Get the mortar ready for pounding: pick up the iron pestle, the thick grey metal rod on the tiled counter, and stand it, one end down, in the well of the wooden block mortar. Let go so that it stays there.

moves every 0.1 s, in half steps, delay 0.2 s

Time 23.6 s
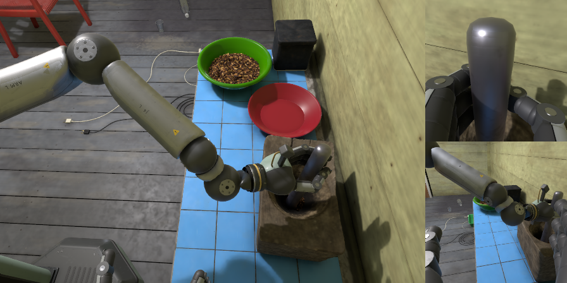C556 R473607266525508596596491475126t500425645i523574647m500574647r477574647e410655178 L556638322597515520520500402002t500510644i523490646m500490646r477491646e436587361

L492496498
L494496499500500498500
Li500501500
L498498500
hold
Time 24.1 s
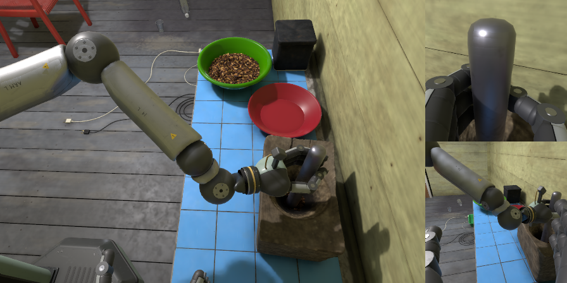C556 R473607266525507596596491475126t500425645i523574647m500574647r477574647e410655178 L554637321597510520520500402003t500510644i523489646m500489646r477489646e436586360

hold
hold
hold
hold
hold
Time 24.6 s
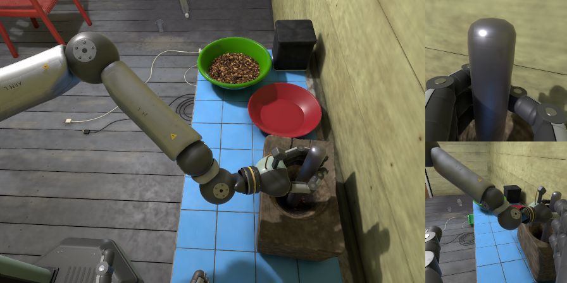C556 R473607266525507596596491475126t500425645i523574647m500574647r477574647e410655178 L554637321597510520520500402003t500510644i523490646m500489646r477489646e436586360

hold
hold
Lt500501500
hold
hold
